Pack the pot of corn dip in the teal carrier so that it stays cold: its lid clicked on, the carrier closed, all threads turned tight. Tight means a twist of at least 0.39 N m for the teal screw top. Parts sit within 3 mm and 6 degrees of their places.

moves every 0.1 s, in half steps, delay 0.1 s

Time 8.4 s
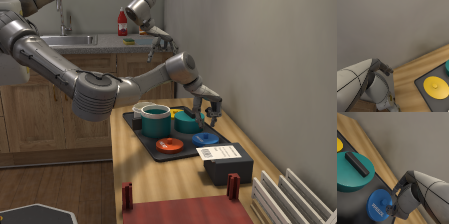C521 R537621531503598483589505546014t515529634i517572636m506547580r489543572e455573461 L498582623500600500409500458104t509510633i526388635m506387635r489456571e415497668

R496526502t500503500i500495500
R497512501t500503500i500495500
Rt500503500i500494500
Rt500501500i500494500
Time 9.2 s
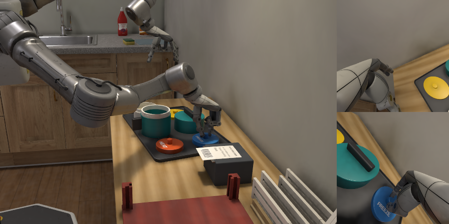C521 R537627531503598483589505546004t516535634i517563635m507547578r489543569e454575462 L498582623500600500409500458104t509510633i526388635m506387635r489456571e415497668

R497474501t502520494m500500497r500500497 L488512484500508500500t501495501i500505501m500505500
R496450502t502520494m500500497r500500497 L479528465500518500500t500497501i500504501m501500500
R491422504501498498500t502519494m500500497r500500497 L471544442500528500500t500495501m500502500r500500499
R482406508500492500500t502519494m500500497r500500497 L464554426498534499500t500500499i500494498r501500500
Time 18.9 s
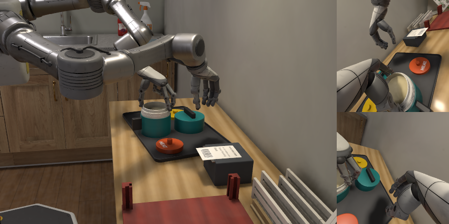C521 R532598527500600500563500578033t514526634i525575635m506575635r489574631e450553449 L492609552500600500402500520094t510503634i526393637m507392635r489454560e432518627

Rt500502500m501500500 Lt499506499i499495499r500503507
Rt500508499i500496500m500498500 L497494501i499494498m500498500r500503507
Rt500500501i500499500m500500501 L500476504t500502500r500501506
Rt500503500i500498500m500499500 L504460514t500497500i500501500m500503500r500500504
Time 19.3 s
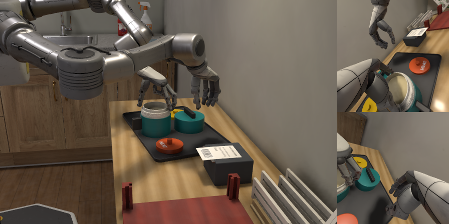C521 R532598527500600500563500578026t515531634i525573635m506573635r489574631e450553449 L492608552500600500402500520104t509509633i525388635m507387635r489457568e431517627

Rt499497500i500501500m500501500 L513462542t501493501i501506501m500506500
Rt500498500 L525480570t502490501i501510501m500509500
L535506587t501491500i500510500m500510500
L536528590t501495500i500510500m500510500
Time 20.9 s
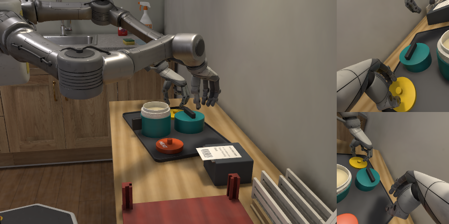C521 R532598527500600500563500578029t515528634i525573635m506574635r489574631e450552449 L512622596500600500402500520036t514479633i526426635m507426635r489457570e429534655

L496500500t501495500i500500501m500500501
L497516501t501492500i500504500m500505500
L499532502t501497501i500505500
L498534503t500497501
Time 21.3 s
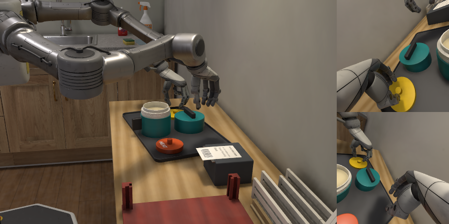C521 R532598527500600500563500578029t515528634i525573635m506574635r489574631e450552449 L512626596500600500402500520026t515472634i526429636m507429635r489457572e429537654

L498526503t501497500i500504500m500503500
L497514501t501495500i500506500m500505500
L496504500t501495500i500506500m500505500
Lt501496500i500506500m500505500
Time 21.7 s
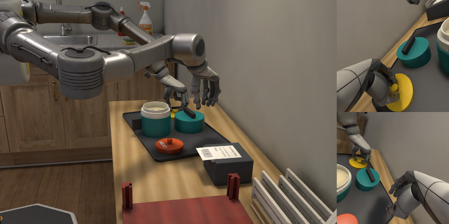C521 R532598527500600500563500578029t515528634i525573635m506574635r489574631e450552449 L512629596500600500402500520017t515468634i526434636m507434635r489457572e429539654

Lt500500499i500506500m500501500
Lt501493498i499504498m499503498r500500499
Lt502485496i499506497m499506497r500500497
Lt502477493i498508496m499508496
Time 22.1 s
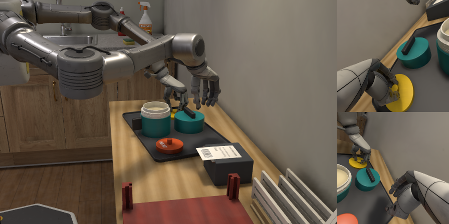C521 R532598527500600500563500578029t515528634i525573635m506574635r489574631e450553449 L512629596500600500402500520015t516467634i526437635m506436635r489457570e429539654

L497500501t502479493i498509497r500500497
L497500501t502480494i498510497m500508497r500500497
Lt502481494r500500497
L497496501t501481494r500500497
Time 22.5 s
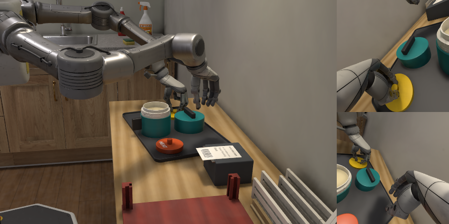C521 R532598527500600500563500578029t515528634i525573635m506574635r489574631e450553449 L512629597500600500402500520013t516466634i526437635m506436635r489457566e429539654

L497476501t501481493r500499497
L496450500t501481493r500499497
L492418493t501481494r500499497
L488402484t501481494
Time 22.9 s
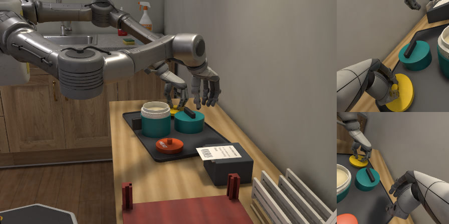C521 R532598527500600500563500578029t515528634i525573635m506574635r489574631e450552449 L511618596500600500402500520013t516465634i526437636m507436635r489455562e428533655

L481398464501500503500t501481494r500499498
L473410443501500505500t501481494e503444471
L465432420500500507500t501481494r500498499e507452451
L461452408500500507500t501481494
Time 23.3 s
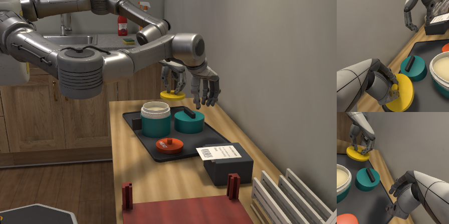C521 R532598527500600500563500578029t515528634i525573635m506574635r489574631e450553449 L507603585498600501402498520013t516465634i526437636m507436635r489454560e429520651

L456472401502500508500t501481494
L454482400502500508500t501481494
L455490402500500507500t501481494
L458492409500500507500t501481494
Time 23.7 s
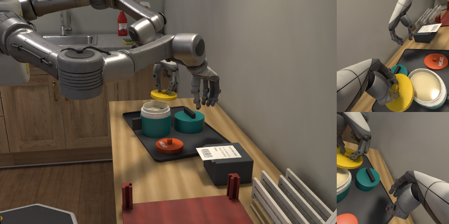C521 R532598527500600500563500578029t515528634i525573635m506574635r489574631e450553449 L498599564492600502402492519013t516465634i526437636m507436635r489453560e430515636

L466496427t501481494
L474498446501502503500t501481494i497511496
L485500470t501481494
L493500489t501481494
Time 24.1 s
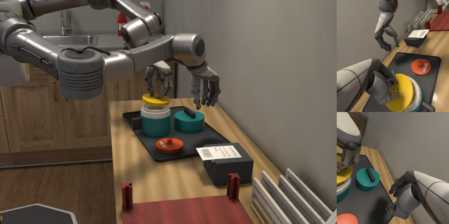C521 R532598527500600500563500578029t515528634i525573635m506574635r489574631e450553449 L493599552489599503403489520013t516466634i525436636m507436635r489453560e431515627

Lt501481494
Lt501481494
Lt500481494
Lt500481494
L497500501t500481494
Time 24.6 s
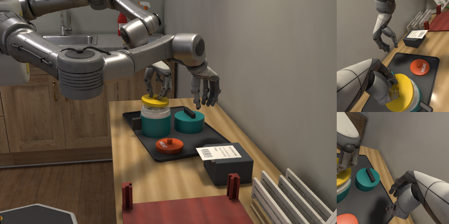C521 R532598527500600500563500578029t515528634i525573635m506574635r489574631e450553449 L493599552489599502403489520013t516466634i525436636m507436635r489453560e431515627

L500506500t500481494
L503514502t500481494
L502516501t500481494
L499514502t500481494
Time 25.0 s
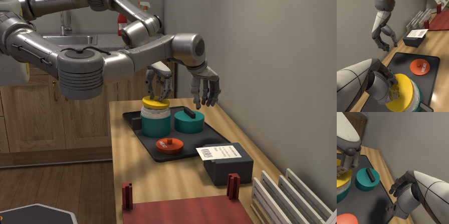C521 R532598527500600500563500578029t515528634i525573635m506574635r489574631e450553449 L494602552489599502403489520013t516466634i525436636m507436635r489453560e432517626

L494508503t500481494
L489502503t500481494
L489500503499498495500t500481494
L489502503498498487500t500481494
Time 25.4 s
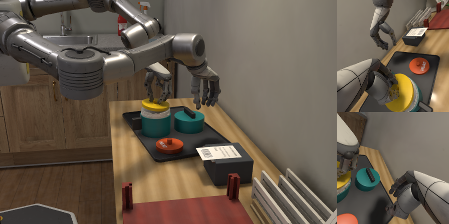C521 R532598527500600500563500578029t515528634i525573635m506574635r489574631e450553449 L493603552491600502402490520013t516466634i525436636m507436635r489453560e431517627

L490506501497500485500t500481494
L490508501496500486500t499481494
L495512501498500492500t499481494
L497516501t499481493
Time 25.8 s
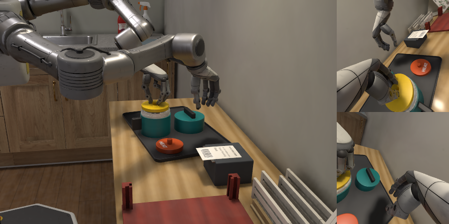C521 R532598527500600500563500578029t515528634i525573635m506574635r489574631e450553449 L492604552500600500402500520013t516466634i525437636m507437635r489453560e431514627

L497520501t499481493i499510496
L499522502t499485495i499508497m500506497
L497512501t500495499i500502499m500502499
L497504501t500500501i500499500m500499500
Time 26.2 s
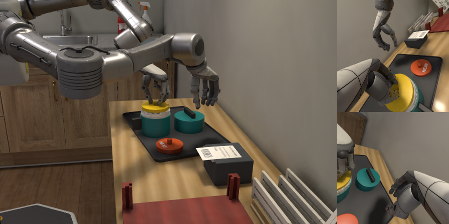C521 R532598527500600500563500578029t515528634i525573635m506574635r489574631e451553450 L492605552500600500402500519014t516467634i526437635m507436635r489453560e431515627

L497502501
Lt500501500i499498500m500499500
Lm500499500
Lt500503499i499497500m500497500
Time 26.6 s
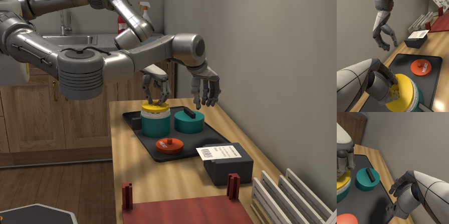C521 R532598527500600500563500578029t515528634i525573635m506574635r489574631e450553449 L492605552500600500402500519017t516468634i525435635m507435635r489453560e431514627

Lt499507500i500491500m500491500r500501503
Lt499508500i500489500m500491500r500501505
Lt499508501i501489501m500494501r500501506
L497500501t499507501i501492501r500501506
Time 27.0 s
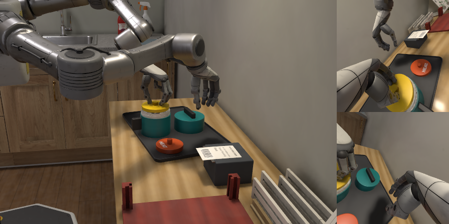C521 R532598527500600500563500578029t515528634i525573635m506574635r489574631e450553449 L492605552500600500402500520032t515474634i525425635m507427635r489455566e431514627

L494486499503504499500t500501501i501498501r500502506
L490464497505508499500t500496500m500501500
L477454492514518496500t500496500i500501500m500500499
L462460485523532492500t500500499i500499500m500498500
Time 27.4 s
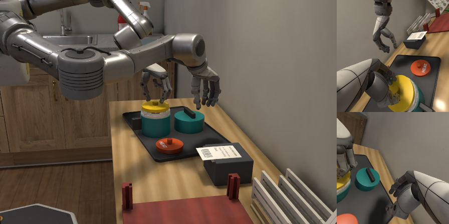C521 R532598527500600500563500578029t515528634i525573635m506574635r489574631e450553449 L490599551502600507404500529031t515473634i526424636m507427635r489456571e430510626

L452478479530542487500t499504500i500498500m500495500
L448494477533546487500
R495502516500506500500 L447510479532548484500m500497500e495486472
R490510538500514500500 L448516482530546480500e501504482
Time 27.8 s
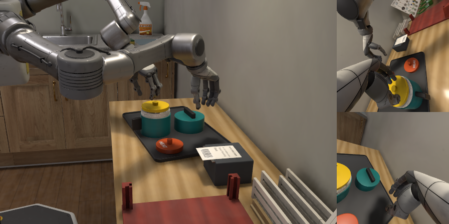C521 R532598528500600500564500577029t515528634i525573635m506574635r489574631e451553450 L481598548516596524417500555038t514476634i526422636m507422635r489456571e428503620

R483518569500526500500 L447522483526546478500t500501500e507520492
R479524589498534499500 L445526482525546477500e510532499
R476526602498538499500 L445530482524546475500e512540500
R475530603501540498500 L445538482521546471500e513550501
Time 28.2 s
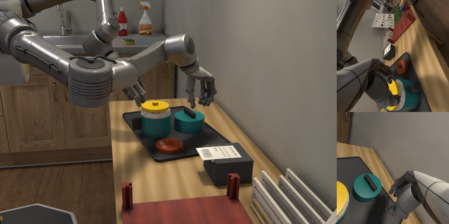C521 R528604547499600500581501558030t515528634i525573635m506574635r489574631e456563458 L471603544545584531443500582039t514477634i526422636m507421635r489456571e429508620

R476530597501538498500 L451546485518542473500e511546493
R478528587501534498500 L456554488513536477500e511550493
R483522566498524499500 L470550492507524483500e512558500
R488520544498516499500 L484538495503512490500e510556510
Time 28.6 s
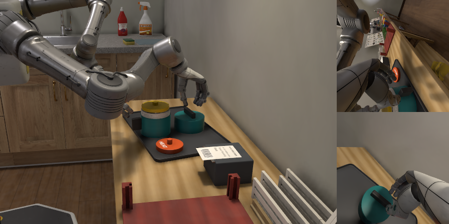C521 R524610563500600500592500539030t515528634i525573635m506574635r489574631e462574473 L464613541563574525463500593039t514477634i526422636m507421635r489456571e432518619

R493512524500508500500 L494522499e505536503
Le502518504
R496498500 L496500500
hold
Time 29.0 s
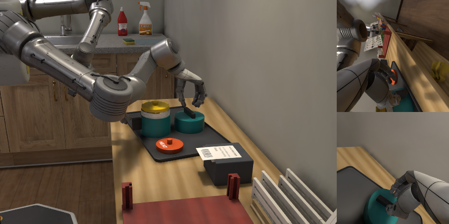C521 R524611565500600500593500537030t515528634i525573635m506574635r489574631e463577476 L464615541563573525463500593039t514477634i526422636m507421635r489456571e432523620

Rt500501500i500501500r500499500 Lt500499500i500502500m500501500
R496512502t501504500i500497500m500496500r500496500 L509508508t501495500i500505500m500504500e503516515
R496528502t501505500i500496500m500495500r500495500 L524522514i500506500m500505500e505540528
R497534501t501504500m500495500r500495500 L536530518t501495500i500506500m500505500e504548533
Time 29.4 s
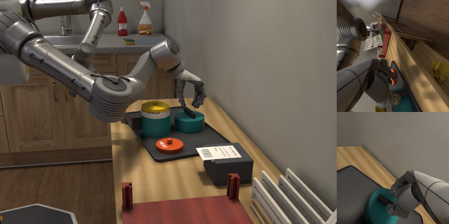C521 R524614565499600500593500537023t515531634i525571635m506571635r489571631e462578476 L467618542563573525463500593032t515473634i526426636m507425635r489456571e433527623

R497524501t501504500i500496500m500495500r500495500 L537532516t501496500i500506500m500505500
R497510501t501504500i500496500m500495500r500495500 L527524513t501496500i500506500m500505500
R496506500i500496500m500495500r500495500 L514516508t501496500i500506500m500505500
Rt501504500i500496500m500495500r500495500 L507506504t501496500i500507500m500505500
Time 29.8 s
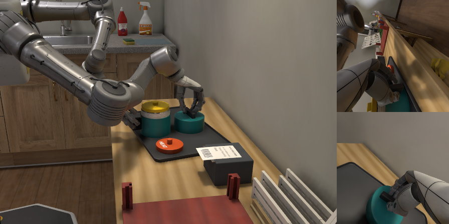C521 R524618565500600500593500537014t516535634i525566635m506565636r489564632e461580476 L473623545563573525463500593019t516468634i526434636m507432635r489456571e433532625

Rt500499500i500496500m500501500r500500499 L505502503t501496500i500507499m500505500
R497500501t500503499i500499500m500499499r500499499 L502502504t501496500i500502499m500505500
Rt502520493i499491497m500494497r500497499 Lt500501500m500505500
Rt504535484i497483492m500489495r500496499 Lt500498499i499503499m500501499
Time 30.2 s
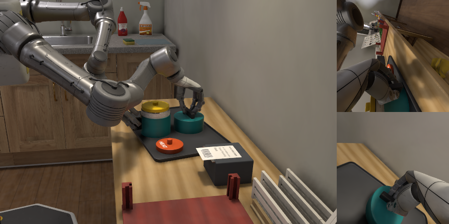C521 R524618565500600500593500537012t516536634i525564635m506564635r489563631e461580476 L474624545563573525463500593014t516466635i526436636m507436636r489456571e433533626

Rt506542478i497478489m499487494r500494498 Lt502481494i497512497m500508496r500500498
Rt505541479r500494498 Lt504465485i496519493m499515492r500500497
Rt505540479 Lt505458478i495523489m499520489r500500497
R496492502500498500500t505541478i493480491 Lt505459479r500500497
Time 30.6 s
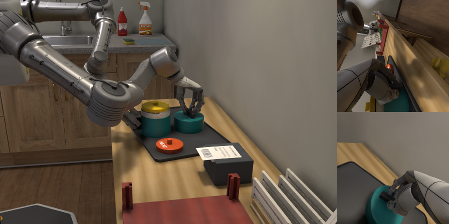C521 R524618565500600500593500537009t516537634i530562634m506563635r489563631e461580476 L474624545563573525463500593010t516464634i528438636m504437635r489456568e433533626

R497476501501488498500t506541478r500493497 Lt505459478i493523489r500500497
R499458502501474498500t506541478 Lt505457478i490520491r500500497
R497450501500454500500t506541478r500492497 Lt505457478r500499497
R497448501500438500500t506541478 Lt505457478i490521490r500499497
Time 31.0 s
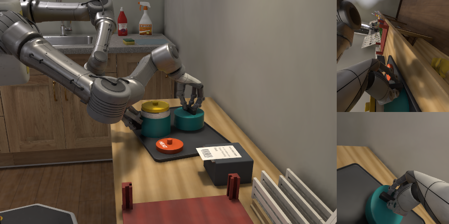C521 R523612565500600500585500553010t516537634i531562634m506563635r489563631e462574473 L474624545563573525463500593009t516465634i531440635m500439634r489456564e433533626

R498448499500432500500t506541478i491479490r500493497 Lt505457478m505518490r500499497
R500448500500430500500t506541478 L497498501t505457478i489522489
R500448500502430501500t506541478 Lt505457478r500499498
R497448501502430501500t506542478i488479490m500487494r500495498 Lt505457477m501518490
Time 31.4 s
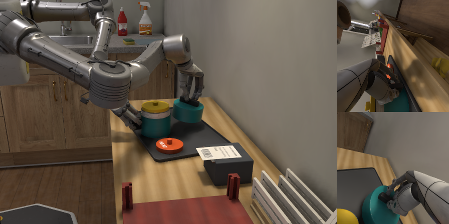C521 R524602565500600499549501587009t516537634i533561634m506565635r489558629e464562470 L474624545563573525463500593010t516464634i528439635m504438634r489455561e433533626

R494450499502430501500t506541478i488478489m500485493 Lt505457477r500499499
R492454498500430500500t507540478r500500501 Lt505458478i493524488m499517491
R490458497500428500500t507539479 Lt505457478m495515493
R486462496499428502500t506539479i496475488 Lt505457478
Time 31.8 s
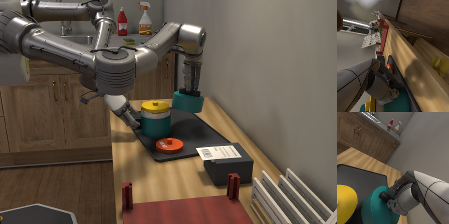C521 R523594564501600500501500600009t517539633i525565635m506564635r489557629e468555474 L474624545563573525463500593009t516465634i526439635m511439634r489454560e433533626

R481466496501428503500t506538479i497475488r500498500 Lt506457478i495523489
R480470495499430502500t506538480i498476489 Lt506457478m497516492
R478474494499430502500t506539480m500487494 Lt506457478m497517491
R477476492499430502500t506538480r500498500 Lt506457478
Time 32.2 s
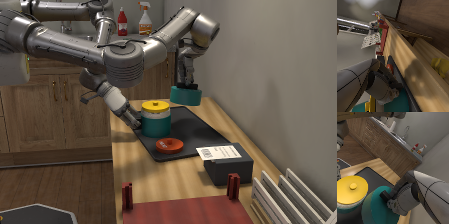C521 R519588563501600500453500588009t517539633i525564635m506564635r489555629e473553483 L474624545563573525463500593010t516464634i525439636m506438635r489454560e433533626

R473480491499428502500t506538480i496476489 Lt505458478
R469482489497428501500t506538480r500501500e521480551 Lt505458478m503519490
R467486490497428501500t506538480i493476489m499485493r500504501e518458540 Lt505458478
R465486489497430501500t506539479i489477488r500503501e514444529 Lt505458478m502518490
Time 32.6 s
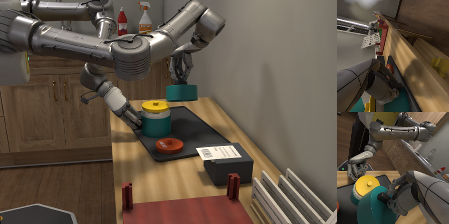C521 R514585561500600501416500554008t517539633i530563635m507564636r489556630e477548490 L474624545563573525464500593009t516464634i525439636m509438634r489454560e433533625

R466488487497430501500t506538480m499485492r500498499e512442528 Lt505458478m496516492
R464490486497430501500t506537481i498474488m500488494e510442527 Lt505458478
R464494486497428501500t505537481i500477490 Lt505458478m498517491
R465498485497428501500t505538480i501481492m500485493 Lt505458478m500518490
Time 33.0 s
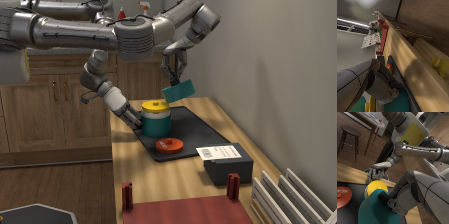C521 R506583558500600501400500500003t518543632i521562634m506563635r489554629e478538494 L474624545563573525464500593010t516464634i525439636m503438635r489454560e433533625

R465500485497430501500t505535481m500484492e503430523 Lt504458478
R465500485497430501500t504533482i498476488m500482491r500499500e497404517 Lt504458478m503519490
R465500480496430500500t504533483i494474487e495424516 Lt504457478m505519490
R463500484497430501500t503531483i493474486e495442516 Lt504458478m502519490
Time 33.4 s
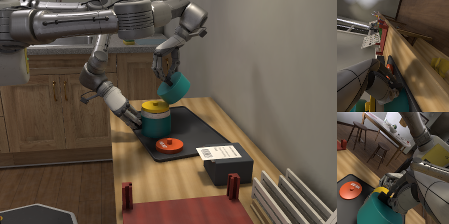C521 R500583555500600501410501457002t518546631i526563635m508565637r489556630e478523497 L474624545563573525464500593009t516464634i525439636m509438634r489454560e433533625

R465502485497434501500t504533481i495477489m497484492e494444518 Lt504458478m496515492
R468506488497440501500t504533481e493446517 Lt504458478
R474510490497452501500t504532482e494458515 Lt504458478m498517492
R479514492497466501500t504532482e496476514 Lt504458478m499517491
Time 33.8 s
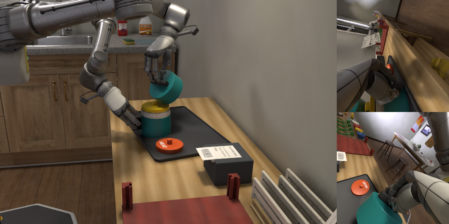C521 R494584552500600501438501422000t520556627i526560635m505555633r489555629e476511498 L474624545563573525464500593010t516464634i525439636m506438635r489454560e433533625

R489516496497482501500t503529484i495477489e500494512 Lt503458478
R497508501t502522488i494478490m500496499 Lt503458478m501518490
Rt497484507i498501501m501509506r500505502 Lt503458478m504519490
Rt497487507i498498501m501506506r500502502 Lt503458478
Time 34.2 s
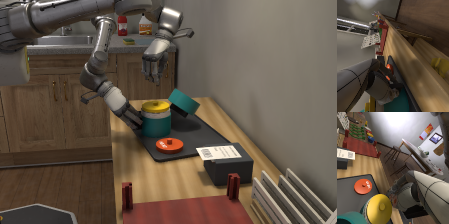C521 R494586552500600500442500419000t519553630i526562636m506553633r489556630e476510499 L474624545563573525464499593009t516464634i525439636m502438635r489454560e433533625

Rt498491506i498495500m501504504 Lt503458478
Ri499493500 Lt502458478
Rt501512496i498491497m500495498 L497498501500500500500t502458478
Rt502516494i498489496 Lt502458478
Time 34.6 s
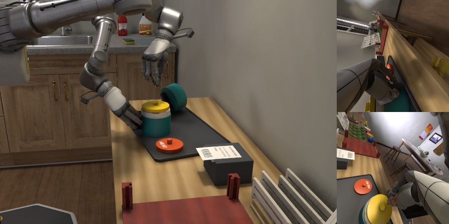C521 R493586552500600500442500419000t518546635i525557636m506555635r489556631e476510499 L474624545563573525464499593009t516464634i525439636m502439635r489454560e433533625

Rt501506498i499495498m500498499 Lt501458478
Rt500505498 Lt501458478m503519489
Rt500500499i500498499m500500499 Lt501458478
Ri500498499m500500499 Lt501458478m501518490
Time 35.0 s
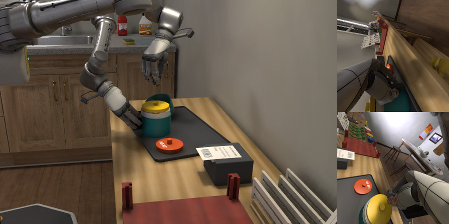C521 R493586552500600500442500419000t518546634i525557636m506554635r489556631e476510499 L474624545563573525464499593009t516464634i525439636m510439634r489454560e433532625

Rt501503499i500498499 Lt501458478m497514493
R498498499502502501500i499498499 Lt499471488i497516493m497509496
R500498496508508502500t499496500i500504500m500506501r499507501 L496498500t499493498i499504499m499502499
R504500489514514504500t497484501i500514501m500517502r499516501 L496496500t500501500i500499500m501500500
